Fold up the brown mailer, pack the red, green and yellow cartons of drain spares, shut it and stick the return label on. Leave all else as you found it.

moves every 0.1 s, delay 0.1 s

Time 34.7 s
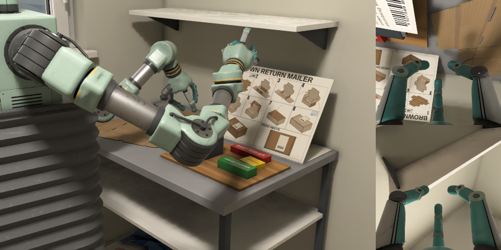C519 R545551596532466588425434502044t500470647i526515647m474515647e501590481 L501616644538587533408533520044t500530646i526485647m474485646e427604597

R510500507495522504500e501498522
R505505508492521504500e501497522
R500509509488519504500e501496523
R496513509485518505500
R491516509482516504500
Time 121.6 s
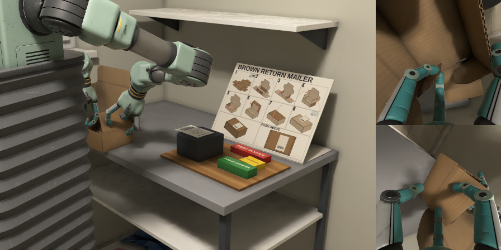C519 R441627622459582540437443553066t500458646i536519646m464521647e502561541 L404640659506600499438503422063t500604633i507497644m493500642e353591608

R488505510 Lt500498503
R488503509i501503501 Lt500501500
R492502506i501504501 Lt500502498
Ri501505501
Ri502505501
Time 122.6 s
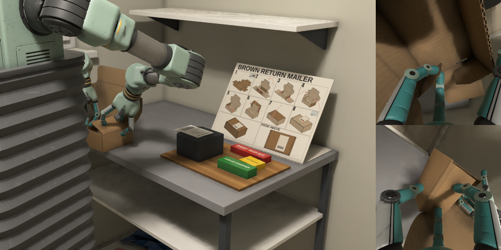C519 R436629626458582540437442553067t500458646i535522647m464521647e498563545 L404640659506600499438504422070t500614626i507497643m493501642e353591608

R490500505499500498500 Lt500499501
R490500506497500496500i503500500 L501500498498500501500
R491501505495500494500
R493503504493500491500
R494504503491500489500i501500501
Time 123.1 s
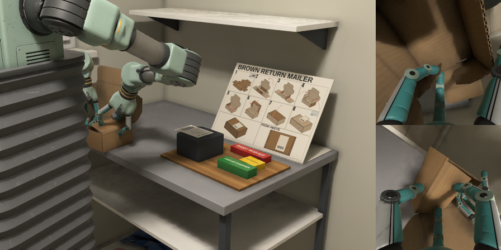C519 R434630628461584538435446554068t500458646i537522646m464521647e495562550 L404640659505600498438502422069t500613627i507497643m493501642e354590609

R495505503490501487500i501500501
R495505503489501487500
R496506502489501487500i500499500
R496506502489500487500
R497507502489500486500
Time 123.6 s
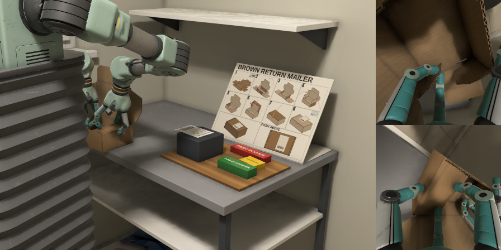C519 R432632629476594525428466561068t500458646i537522647m464521647e487557561 L404640659505600498438502422069t500613627i507497643m493501642e354590609

R497507502489500486500
R498507502489501486500i500499501
R498507501489501487500t500501501i499499501
R498506501491501489500
R498504500493500491500
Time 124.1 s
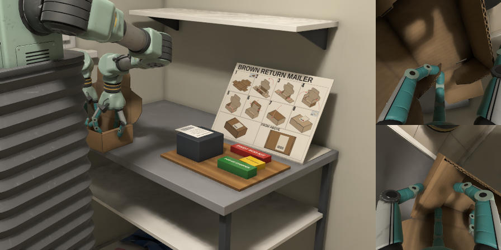C519 R431635630495599509424490565067t500458646i537521647m464521647e474553571 L404640659505600498438502422069t500613627i507497643m493501642e354590609

R499502500t500501500i499499500
hold
hold
Rt500502499 L500500498
hold
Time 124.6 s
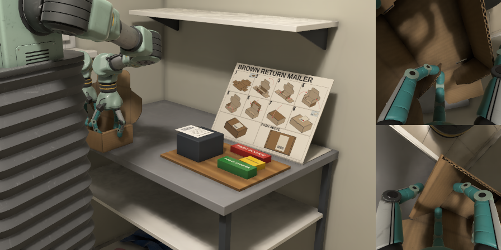C519 R431637630502600502424500565067t500458647i536521647m464521647e468553575 L404640659505600498438502422069t500613627i507498643m493501642e354590609

R500500498i495497499m504498500
R501504498500500499500t500501500
R502508497499500498500m505497500
R503511497498500497500i496497500m505497500
R503511497497500497500i496497500m505497500
R503509497m505497500
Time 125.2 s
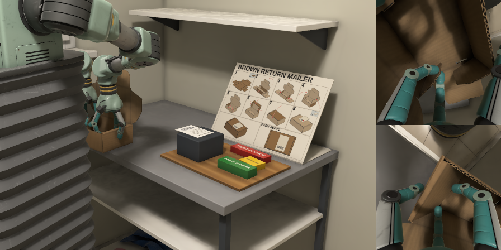C519 R432639630504600501424502565060t500459647i532519646m469518647e466554575 L404640659505600498438502422069t500613627i508498643m493501642e354590609

R504507496i496497500m505497500
R504506496499500500500i496497500m505497500
R504504495498500502500i496497500m505497500
R504503496497500503500i496497500m505496500
R504502496496500503500i496497500m505496500
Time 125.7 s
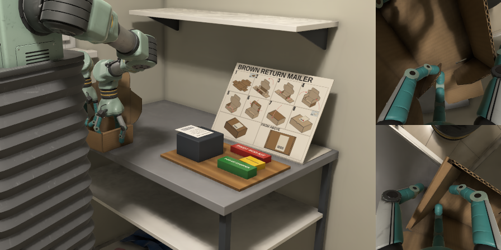C519 R433643629505600498424505565052t500459647i527516647m475516647e464556575 L404640659505600498438502422069t500613627i508498643m493501642e354590609

R504502496496500503500i496497500m505496499
R503502496496500503500i496498500m506496499
R504501496497501503500i496498500m506496499
R504501496498500502500i496498500m505496499
Ri496497500m505496500
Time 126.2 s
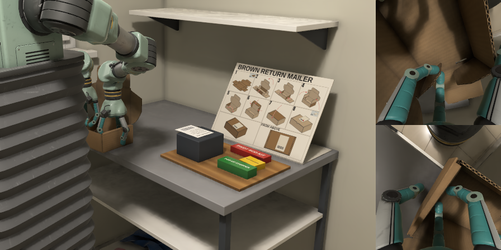C519 R434644628501600493424505565044t500459647i522513647m480513647e464558574 L404640659505600498438502422069t500613627i508498643m494501642e354590609

R502499497499500501500i496497500m505495500
R501498498i495497500
Ri495497500m506495499
Ri495497500m506495499
R500497498i495497500m506495499
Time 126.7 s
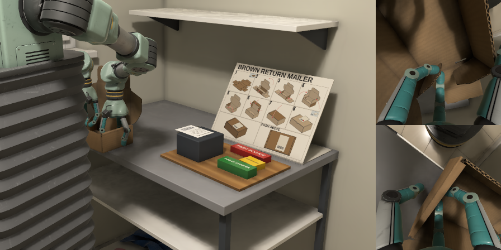C519 R435644627499600491424505565036t500459647i517510647m485510648e464558574 L404640659505600498438502422069t500613627i508498643m494501642e354590609

Ri494497499m506495499
Ri494496499m506495499
Ri494496499m506495499
R501497499i495497500m506496499
Ri495497500
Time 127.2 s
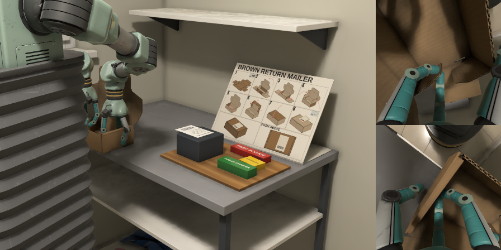C519 R435644627499600491424505565025t500459647i510506647m492506648e465558574 L404640659505600498438502422069t500613627i508499643m494501642e354590609

Ri495497500
R500498498t500506499i493495496m509494495
Rt500516496i482489487m520488486
Rt500525492i473484477m529483476
Rt500500501i496500498m504499498
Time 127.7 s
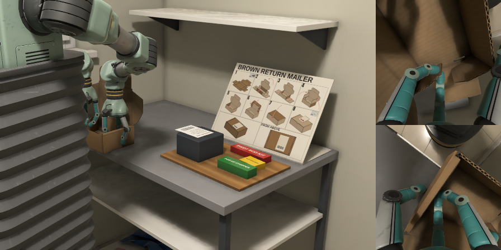C519 R435643627499600491424505565015t500465646i506501647m495501647e465557574 L404640659505600498438502422069t500612627i508499643m494501642e354590609

Rt500504500i486497493m514496492 L500499498
Rt500512496i476492484m524492483
Rt500520492i471488477m529487475
Rt500518492
Rt500515494i469490477m531489476
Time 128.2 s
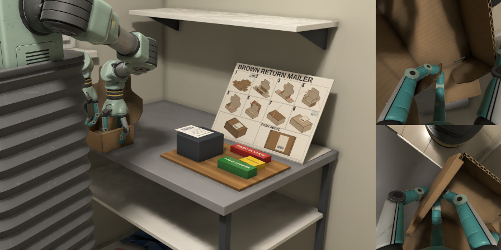C519 R435643627499600491424505565010t500474644i506496645m496495645e465557574 L404640659505600498438501422069t500613627i508498643m494501642e354590609

R501498498t500515494 L501499497
R506498495500499500500 L506499493500499500500
R513499491t500516493i469490476m532489475 L512499488500498500500
R520500487500498499500 L517499483500497500500
R522501484500497499500 L520499481500497500500
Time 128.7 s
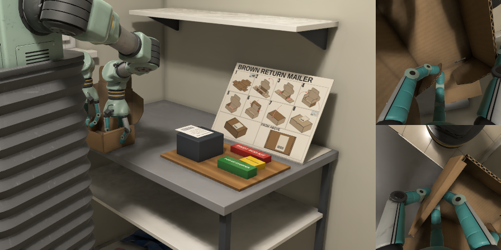C519 R437644626499600491424505564009t500475644i505495646m496495646e467557573 L406640658505600498439501421069t500613627i508498643m494501642e354591608

R523501484500497500500i468489476 L521499480500497500500
R523501484500497500500 L521499480500497500500
R523501484500497500500 L521499480500497500500
R523502484t500517493i468489475m532489474 L521499481
R522503485500497500500e517498490 L520499482500498500500
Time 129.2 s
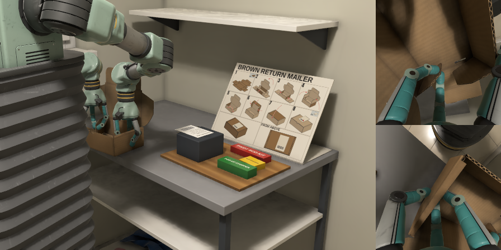C519 R447644620500600492421505561009t500475644i505495646m496495646e477557568 L414640650505600498442501419069t500613627i508498643m494501642e360592604

R520503486e514499491 L517499484500498500500
R514503489 L512499488500498500500
R508503493
hold
hold
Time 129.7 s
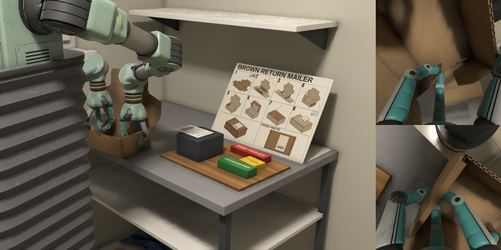C519 R453644616499600492420504559009t500475644i505496646m496495646e483556564 L420640646505600498444501417069t500613627i508498643m493501642e364593601

hold
Lt500505495i506496500m494496500
Lt500503496m495495500
Li505495500m495494500
Lt500499500i506496499m494494500
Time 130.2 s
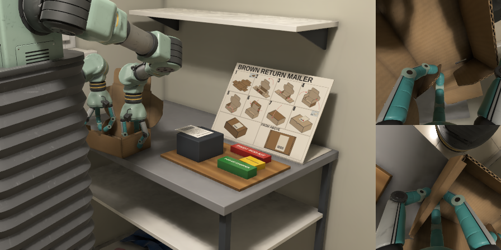C519 R453644617499600492420504559009t500475644i505496646m496495646e483556564 L420640645505600498444501417077t500616623i512495643m490498642e364593601

Lt500501499i508495501m491495502
Lt500502498i509495502m490495503
Li509495502m490495503
Li506497501
hold
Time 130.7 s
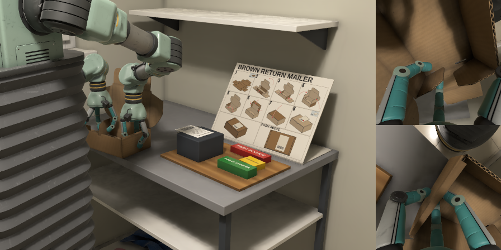C519 R453644616499600492420504559009t500475644i505496646m496495646e483556564 L420640645505600498444501417093t500615624i522488644m478490644e364593601

hold
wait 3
L500499500
hold
hold
hold
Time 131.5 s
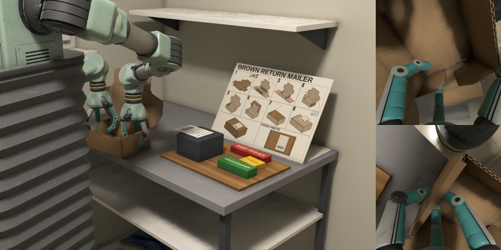C519 R453644617499600492420504559009t500475644i505496646m496495646e483556564 L420640646505600498444501417097t500615624i524487645m476489645e364593601

L500494499499496501500t500480515i500499502m502498502
L500490498497493503500t500462523i499499502
L500484498496491503500t500465520i498500502
L500480498497492503500t500483510i497501501m504501501
L499474500499497501500i496502500m505502500
L497469501501503500500t500500501i495503500m505503500e502495507
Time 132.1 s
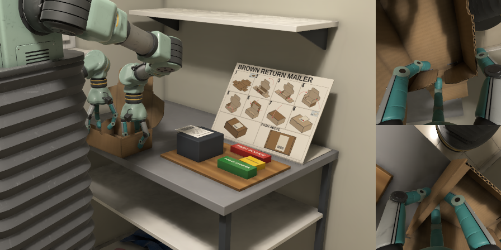C519 R453644616500600492420504559009t500475644i505496646m495495646e483556564 L419636645503600495451497413073t500581646i523487647m478487647e367592601

L496466498503509498500i495503499m505503499e492496511
L496467495505514496500i495503500m505503500e482496515
L499473489507520494500i496503500m505503500e474499513
L502481483509524492500i496502500m504503500e469501511
L504487476511529490500i495503500m505503500e466504507
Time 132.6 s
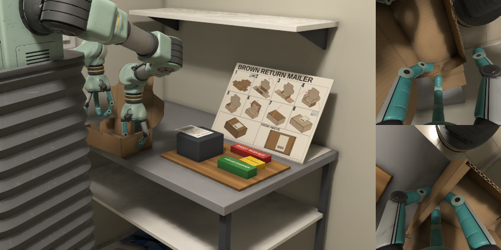C519 R453644616500600492420504559009t500475644i505496646m496495646e483556564 L419624645506600499440503420063t500581647i516491647m485491647e363591605

L505490473512532489500i495502500m505503500e470509498
L506491471513534488500i496502500m505503500
L507491472513535488500i495503500m505503500
L507490472513535488500i495503500m505503500
L507491472514535488500i495503500m505503500
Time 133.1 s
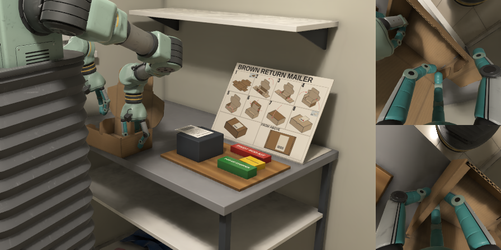C519 R453644616500600492420505559009t500475644i505496646m495495646e483556564 L422620634524597511414526457053t500581647i510494647m491495647e350595603

L510493469514534487500i495503500
L514496466515533486500t500486501i493504496m507504496e483516474
L521501462517532484500t500474502i482510488m518510487
L527506459518530483500t500487499i497501499m502500499
L531510458518528482500t500491498m502498500
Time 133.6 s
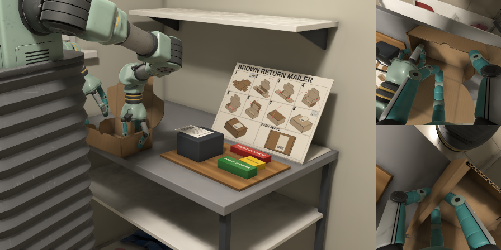C519 R453644616500600492420505559009t500475644i505496646m495495646e483556564 L427617622548587513412547510037t500569648i506499646m495500646e342601594

L532511460517525482500t500493498m501496501
L528511464515521484500t500491500
L524509470512517486500t500492500
L518507477509513489500t500494500e494505486
L513505483506509492500t500495500
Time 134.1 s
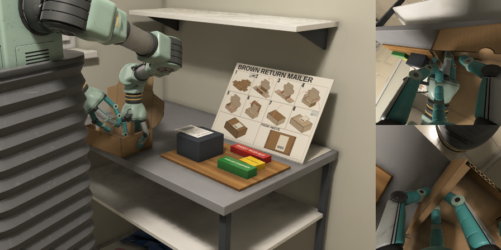C519 R453644616500600492420504559009t500475644i505496646m495495646e483556564 L441622606571570510435558550029t500554647i507497648m493499648e336607581

L508503490504505495500t500495500
Lt500495500m503499499
L501499498t500495500
Lt500495500
Lt500495500
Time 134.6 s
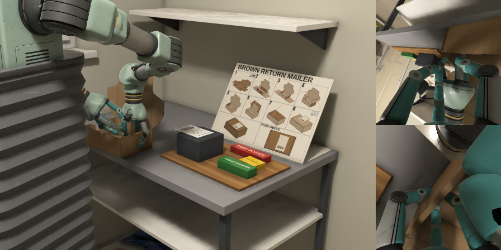C519 R453644616500600492420504559009t500475644i505496646m495495646e483556564 L444623602576564508444559558024t500546647i507497648m494498648e335608578

Lt500495500i497501499m503500499
Lt500495500
Lt500495500
Lt500494500
Lt500494500
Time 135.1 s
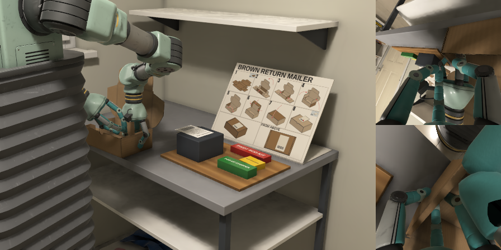C519 R453644616500600492420504559009t500475644i505496646m495495646e483556564 L444623601577564508444559558019t500539647i507497648m493498648e335608578

Lt500494500
Lt500494500
Lt500494500
Lt500494500
Lt500494500
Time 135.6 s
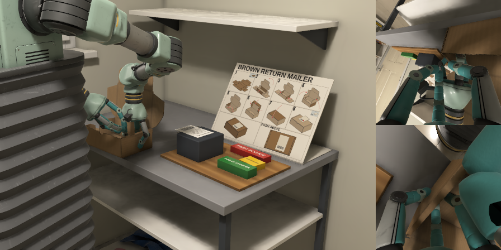C519 R453644616500600492420504559009t500475644i505496646m495495646e483556564 L444623601576564508444559558013t500530647i507497648m493498648e335608578

Lt500494500
L500499500500501500500t500494500
L501502500500503500500t500494500
L502505502500505500500t500494500
L502508502499506500500t500494500
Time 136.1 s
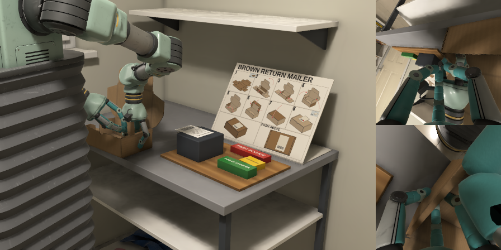C519 R453644616500600492420504559009t500475644i505496646m495495646e483556564 L444623602577564508445559559007t500520647i507497648m493498648e335608579

L503509503500505500500t500494500
L502510501t500494500
L502509500500502500500t500494500
L501508499t500494500
L501507499t500494500
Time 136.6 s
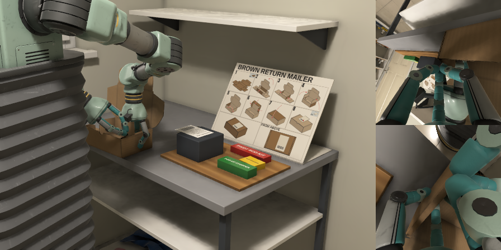C519 R453644616500600492420505559009t500475644i505496646m495495646e483556564 L446627602577564503448559562001t500512647i507497648m493498648e335606582

L500506499t500495499i496502498m504501498
L500507499t500489494i484509490m516508490
L500508499t500482488i475515480m526515480
L500509498t500478485i469519473m531518473
L500508497t500480486i470518473
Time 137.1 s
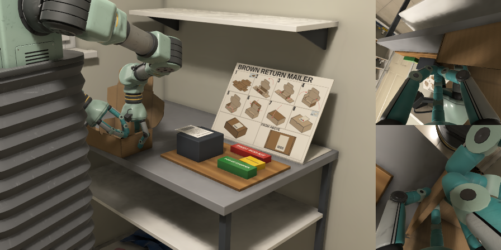C519 R453644616500600492420505559009t500475644i505496646m495495646e483556564 L446629603577563502449560562000t500505646i505496648m494496648e334606582

Lt500482487m530518474
Lt500486491i476515480m525515480
Lt500490493i480513484m521512484
Lt500484487i472518474m528517474
Li473518474
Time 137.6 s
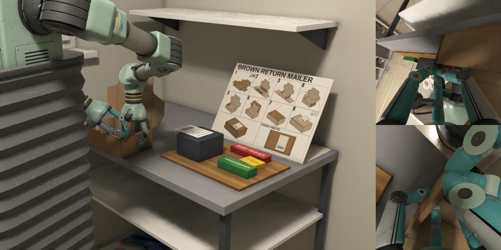C519 R453644616500600492420505559009t500475644i505496646m495495647e483556564 L446630603578563503449560562000t500503644i505495647m495495648e334606582

Rt500510496i479492486m521492486 Lt500484487m527517474
Rt500502499i496499498m504499498 L499507496t500486489i476517477m525516477
Rt500499500i501501500m499501500 L499508496t500492494i483513485m518512485
Rt500498500i502501500m498501500 Lt500498498i491508493m510507493
Rt500497500i503501499m498501499 L499508497t500495496i486510489m515509489
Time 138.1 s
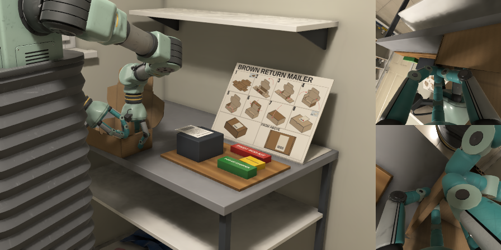C519 R453644616500600492420505559011t500474644i506497647m494496647e483556564 L446630603578563503449560562000t500504642i505496646m495496646e334607582

Rt500494501i506504500m495504499 L498509497t500488491i477515479m524514479
Rt500492502i513511500m490510500 Lt500487490i476516477m525515477
Rt500495502i516515500m488513500 Lt500488490
Rt500499501i510511500 Lt500489491i477516478m524514478
Rt500503500i504505500m495507500 Lt500490492i478516479m523514479
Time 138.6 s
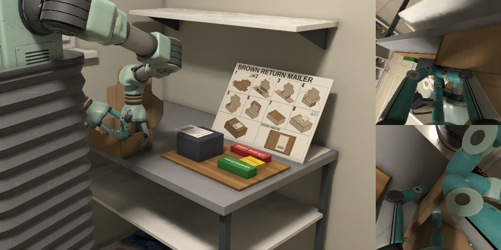C519 R453645616500600492420505559028t500466646i516506646m485504647e483557564 L446631603578563503449560562000t500503640i505495645m495496645e334607582

Rt500505500 Lm522514479
Rt500506500 Li479516479
Rt500507500 Lm522514480
Rt500507500
Li479515481m522514481
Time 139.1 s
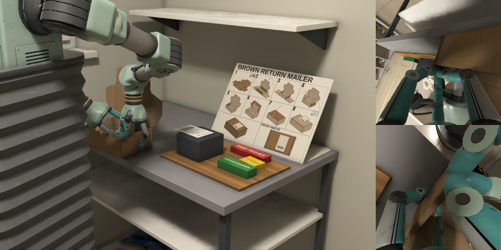C519 R453645616500600492420505559032t500472646i520511646m481511647e483557564 L446631603578563502449560562000t500503639i505495643m495496643e334607582

Rt500504500
Rt500501500i501501500m498501500 L499504497t500493495i483512485m518511485
R500498498500501499500 L499498497t500510502i499503496m502501496
R500498497501502499500t500499500 L499493497t500530506i523489504m478488504
R501497497m499501500 L498489498t500536506i532483505m469482505
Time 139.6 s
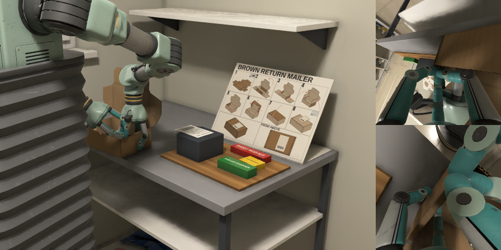C519 R453645616500600492420505559031t500476647i521512646m479512647e483557564 L446630603577563502449560562000t500504638i506495643m494496643e334607582

R501497497502502499500 L496488499t500536507i528484505m472484505
R500498496502502499500 L494488501t500522504i515491501m479489502e498498502
R499500495502503499500 L491486504i504498499m483493500
R499501494i501500501 L488485506t500502501i500500499m484494500
R499501494503502499500 L485487507t500498501i499501499m484496500
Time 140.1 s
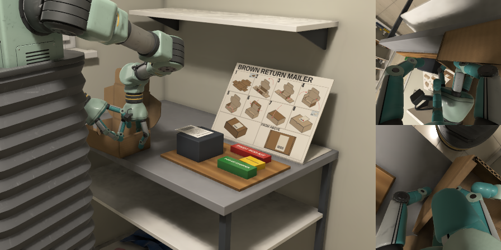C519 R454643616500600493422505562033t500475647i521512646m478512647e485555564 L444627602576564502449559562061t500544646i535480647m475481646e333606583

R499500494503502498500 L484489506t500495501i498501500m488499500
R500499495503503498500 L484490505t500494500m490501500
R500498496503503498500 L484491505m494501501
R501498497503503499500 L483492505t500497500m499502501
R502498496 L482492506500499501500t500498500i499500500m501504501
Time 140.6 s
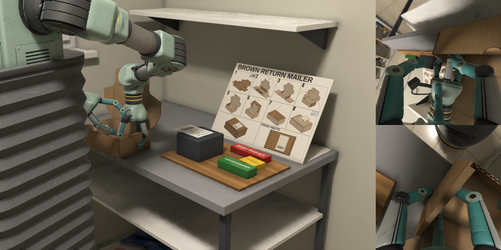C519 R454644614502600495424504565034t500475647i522513647m478512647e486555562 L438623604577564502449560562065t500539647i533481647m461478646e327604585

R501497496502502500500 L483493507m502507500
R501496496502501500500 L484493507499497502500t500499500i499501500m504509500
R501491498 L486493508497495504500t500499500i499501500m505505499
R501483498 L487493512496492507500m505500500e502497509
R500474499 L489493517493488510500m504499500
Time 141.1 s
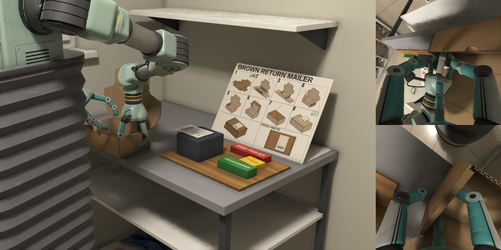C519 R455643613502600497426503567034t500475647i522513647m478513647e488554561 L431620607575566503446559560059t500537647i532482647m465483647e321602588

R500466499 L491492522491483514500
R500464499 L491492527488479517500
R500465499 L489492532487475520500
R500473499 L485494535486472520500
R499483499 L482496536485470519500
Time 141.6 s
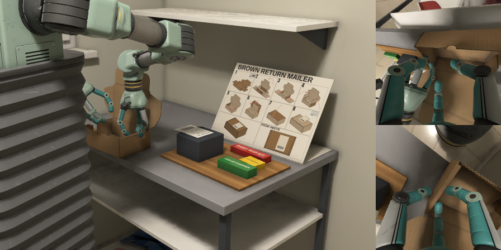C519 R455630613502600498426503567034t500475647i522512647m478513647e492546561 L426618618559580509423553536056t500536647i532482647m469482647e328599597

L478499535485468517500e518482527
L474503534486466515500e511484523
L471505533487465513500e505486519
L470507532487465512500
L470507531487465511500
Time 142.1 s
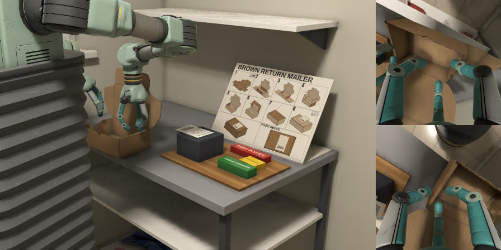C519 R455626613502600498426503567034t500475647i522512647m478513647e493543562 L416619633533594512407534485056t500536647i532482647m469482647e334592608

L471507531488466510500
L473506528489468509500
L477505525491472508500
L481504520492478507500e503489511
L486503514494484505500e504493507
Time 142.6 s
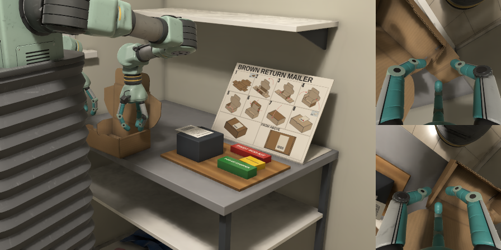C519 R455626614502600498426503567034t500475647i522512647m478513647e493543562 L403623645514599506422515439056t500536647i532482647m469482647e333585616

L490501509496489504500
hold
hold
hold
L500498499
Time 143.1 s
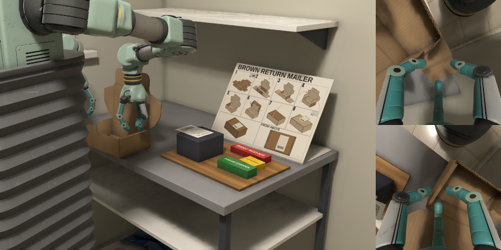C519 R455626613502600498426503567034t500475647i522512647m478513647e493543562 L399624650508600501433507426056t500536647i532482647m469482647e333583618

hold
hold
hold
R500498498
R501498498
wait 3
R499499498499500497500t500504500i496498500m503498500
R498499498498500495500t500506500i494497500m505497500
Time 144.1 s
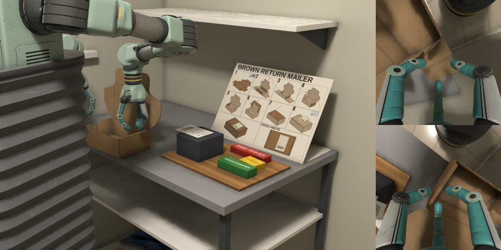C519 R455626613502600498426503567034t500475647i522512647m478513647e493543562 L399624650508600502433507426056t500536647i532482647m469482647e333583618

R497499498497500493500
R497498498496500493500t500506500i494497500m505497500
R498498497496499493500t500506500i494497500m505497500
R497499497497499493500t500506500i494497500m505497500
R498501497498500495500t500506500i494496499m505497500
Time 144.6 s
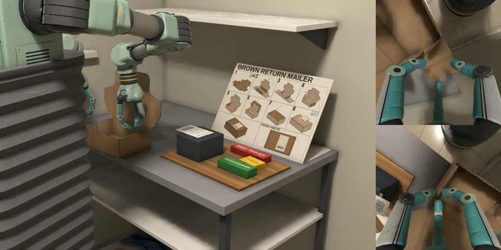C519 R454626613512599493427514566016t500485647i514508647m485509647e489541566 L399624650508600502433507426056t500536647i532482647m469482647e333583618

R499503498t500506500i494496499m505497500
R500505498499500499500t500506500i494496500m505497500
R500506498t500506500i495497500m505497500
R500505499t500505500i496497500m505497500
R500505499t500502499i497498499m502499499
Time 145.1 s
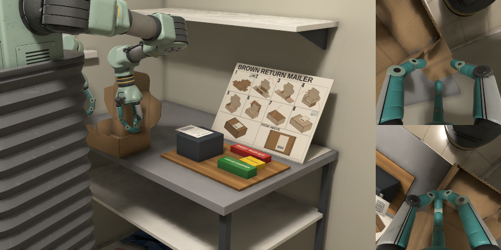C519 R454628612515598491427517566001t500492648i507504648m492505647e486542568 L399624650508600502433507426056t500536647i532482647m469482647e333583618

R500505499t500506497i493495496m506496496
R500506498i492496496m506496496
R501507498
R502509498
R502510498i494498497
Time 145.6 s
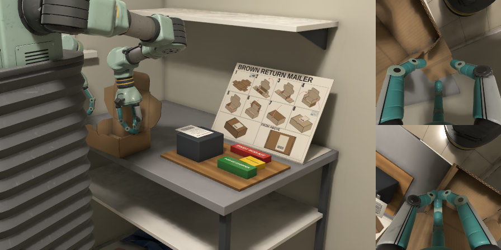C519 R453629612515598491427517566000t500492648i505502647m493503647e486543568 L399624649508600502433507426056t500536647i532482647m469482647e333583618

R503511498t500506497
R503510498t500506497i494499498
R503507497i494500498
R503505497t500506497
R503503497t500505497
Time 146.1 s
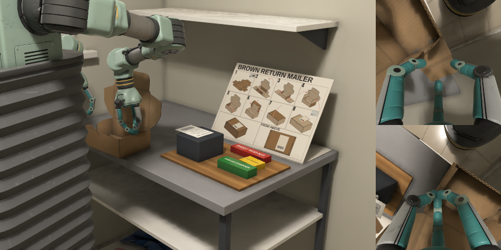C519 R453630613515598491427517566000t500492648i506501646m493502646e485544568 L399624650508600502433507426056t500536647i532482647m469482647e333583618

Ri495500498
Ri495500498
Ri495500498
hold
Ri495501498
Rt500504498
L499503499
